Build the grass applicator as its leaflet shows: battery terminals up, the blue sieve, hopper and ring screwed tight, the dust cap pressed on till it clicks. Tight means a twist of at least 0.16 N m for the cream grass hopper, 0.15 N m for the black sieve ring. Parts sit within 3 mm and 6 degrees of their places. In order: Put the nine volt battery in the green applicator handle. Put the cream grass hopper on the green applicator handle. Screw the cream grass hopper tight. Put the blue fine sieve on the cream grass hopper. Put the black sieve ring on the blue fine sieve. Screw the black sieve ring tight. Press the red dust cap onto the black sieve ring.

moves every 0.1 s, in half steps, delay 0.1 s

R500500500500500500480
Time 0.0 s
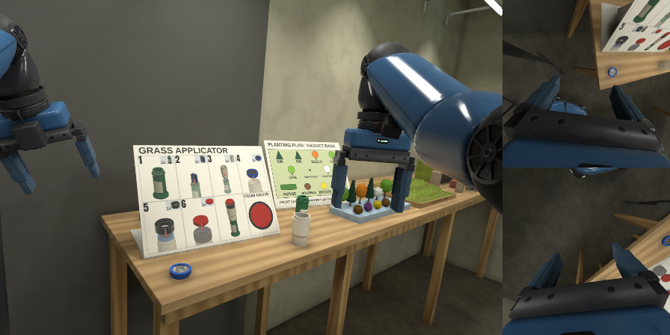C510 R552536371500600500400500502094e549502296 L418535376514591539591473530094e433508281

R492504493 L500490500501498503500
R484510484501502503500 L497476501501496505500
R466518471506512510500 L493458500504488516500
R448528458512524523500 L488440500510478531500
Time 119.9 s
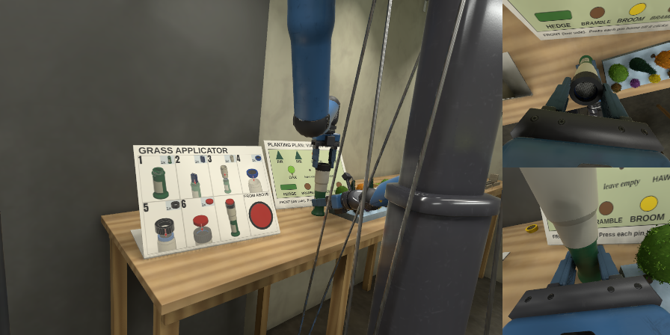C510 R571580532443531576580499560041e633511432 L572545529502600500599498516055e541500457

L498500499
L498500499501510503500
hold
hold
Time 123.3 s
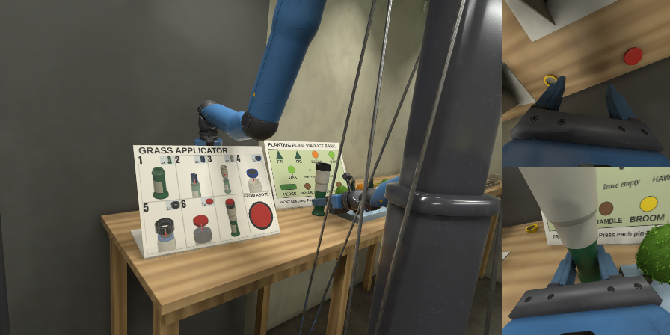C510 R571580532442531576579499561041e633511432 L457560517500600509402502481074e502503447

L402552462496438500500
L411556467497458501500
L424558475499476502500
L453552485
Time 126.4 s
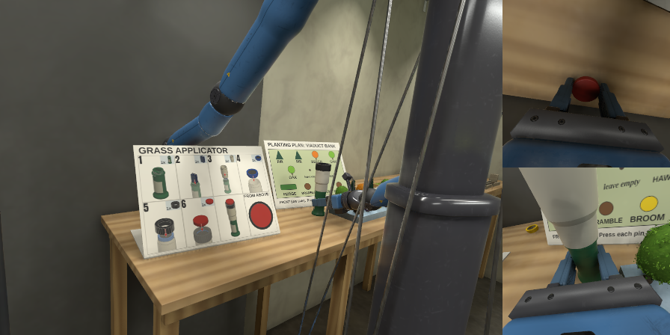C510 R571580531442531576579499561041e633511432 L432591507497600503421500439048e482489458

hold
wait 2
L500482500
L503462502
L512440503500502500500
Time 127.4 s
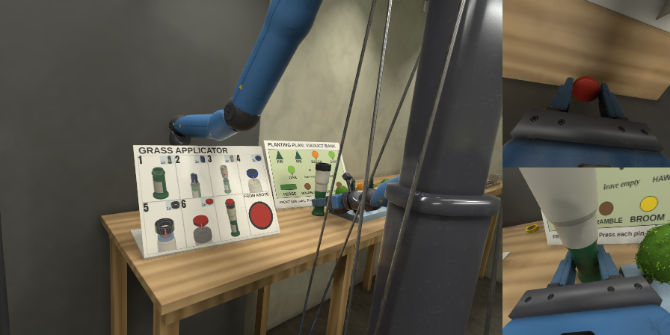C510 R571580531442531576579499561041e633511432 L440568510497600507419502442048e496501448

L584420530511520497500
L591430534513524498500
L599438536514526499500
L603446538514528499500
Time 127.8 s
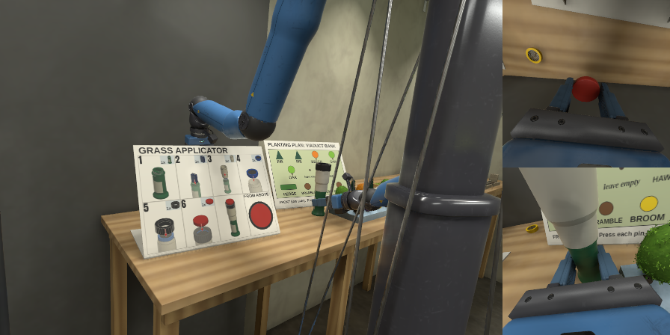C510 R571580531442531576579499561041e633511432 L460552517500599517410507456048e506505443

L604452539512528500500
L607456538509528501500
L609460539508530502500
L610466538507530504500
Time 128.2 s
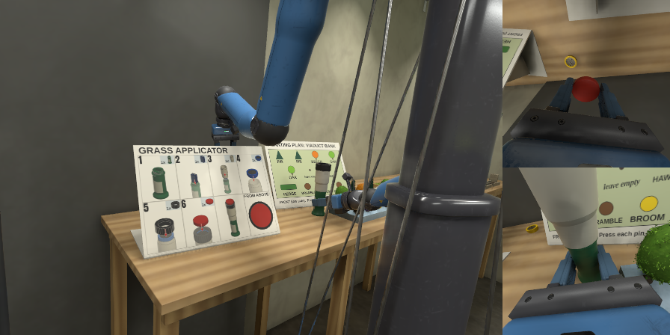C510 R571580531442531576579499561041e633511432 L486541527503597524402508480048e513507442

L610470538504530505500
L611476536501530505500
L612478534500530504500
L613482533497530505500
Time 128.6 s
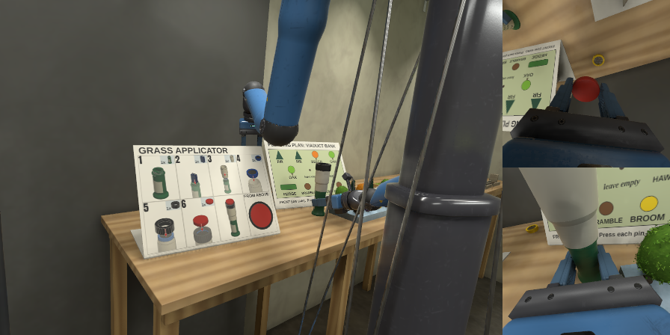C510 R571580531442531576579499561041e633511432 L508536533504597525400504500048e519507445

L613486528493532508500
L613490524490532506500
L615492520488532505500
L618494512488532505500
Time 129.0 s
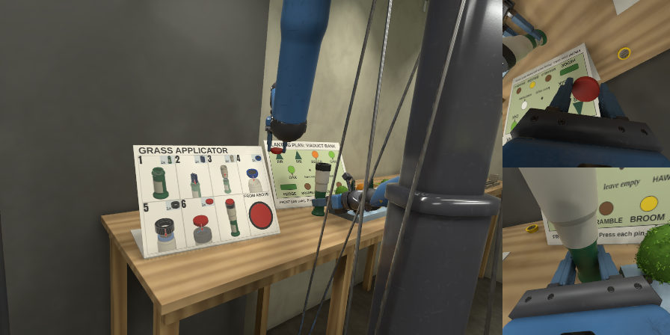C510 R571580531442531576579499561041e633511432 L537533539503599516404499527048e527503454

L617498505487532506500
L616500500488532505500
L617502498489528503500
L610504497492520502500
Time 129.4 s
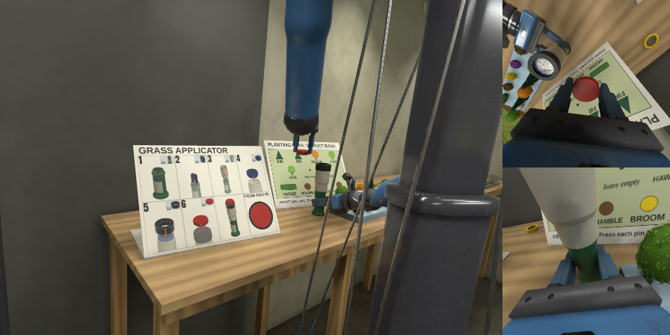C510 R571580531442531576579499561041e633511432 L559534539502600507411498546048e537498462

L601502496496514500500
L578502496497508498500
L552502498498504499500
L528500500
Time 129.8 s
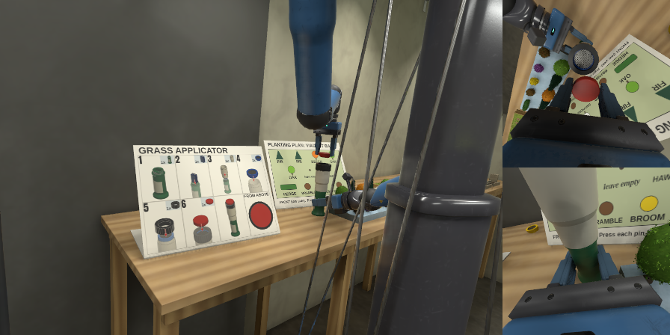C510 R571580531442531576579499561041e633511432 L577534538502600504415499552048e545495465

hold
hold
hold
hold
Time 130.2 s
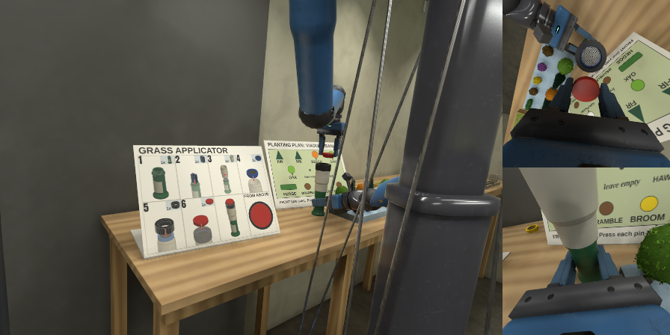C510 R571580531442531576579499561041e633511432 L578534539502600504415500552048e546494465

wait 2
L493502489
L486504476
L478504462
L473506455
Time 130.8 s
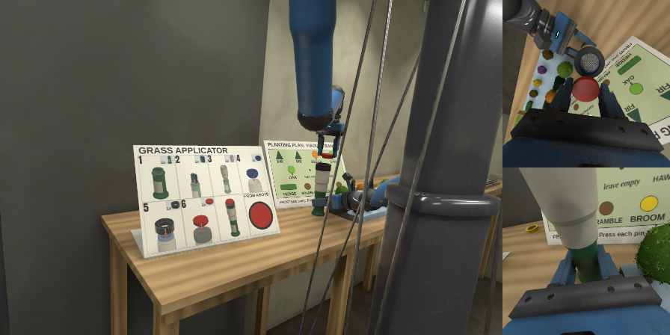C510 R571580531442531576579499561041e633511432 L575535534502600504415500552048e544498460

L476514461
L484518475
L493518489
L498516496
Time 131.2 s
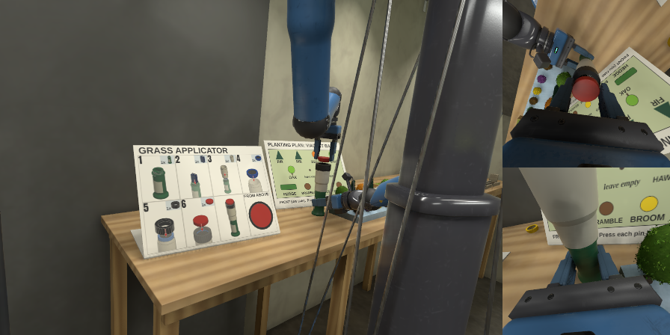C510 R571580531442531576579499561041e633511432 L571539528502600504415500552048e541501454

L500514500
L500512500
hold
hold
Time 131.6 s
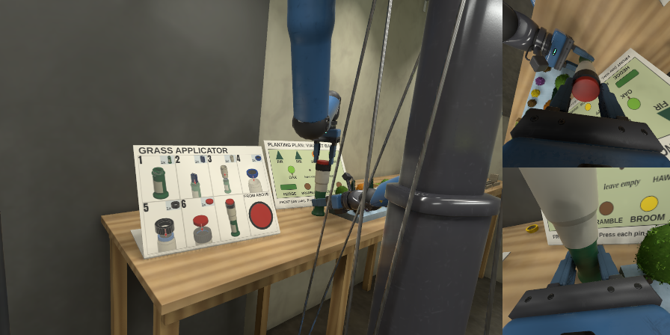C510 R571580531442531576579499561041e633511432 L572541528502600504415500552048e540502454

hold
L500502500
L500506500
L500510500
L498514499
L498518499
L497522498
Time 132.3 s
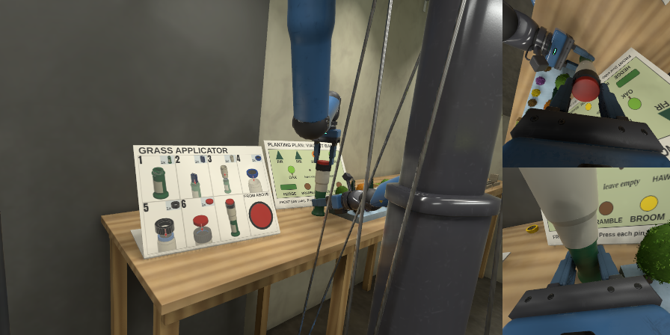C510 R571580531442531576579500561041e632511433 L572541528503600504415500553048e540502454

R498498499 L497526498
R499500502500500500500 L499500502500500500500
L498500499497500501500
L497500501
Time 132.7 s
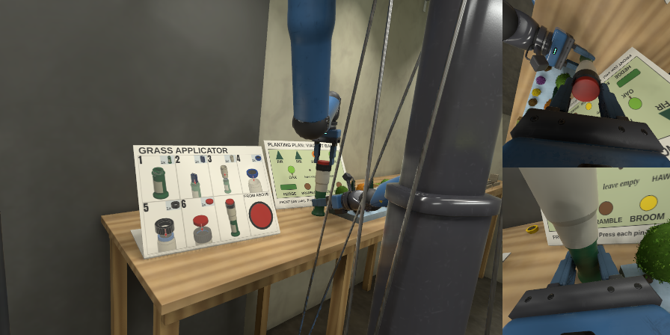C510 R571580532442530576579500561041e633511432 L572541528503600505415500552048e540502454

hold
hold
hold
R499502502500500500520 L498500499499500502518
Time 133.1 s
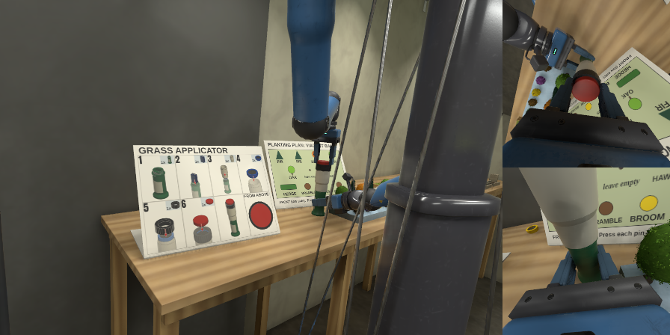C510 R571580532442531576579500561041e633511432 L572541528503600504415500552048e540502454

L497500498
hold
hold
R499498502
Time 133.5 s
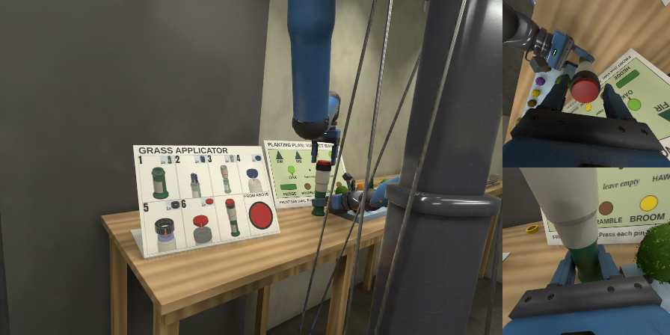C510 R571581532442531576579500561056e632511433 L571541528503600504415500552066e540502454

hold
hold
R507494492 L502488497
R512486484 L500474496503500499514
